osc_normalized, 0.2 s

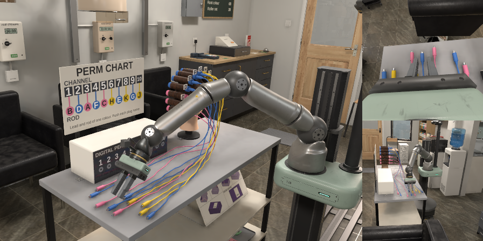R 728 -375 848, 71 0 -71, 0 -100 0, 22. Base. Camera 1343 374 1429, -74 -59 -32, -64 77 4

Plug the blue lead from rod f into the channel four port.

[0.085, 0.008, -0.070, 0.005, -0.005, -0.006, 0.60, 0.000, 0.000, 0.000]
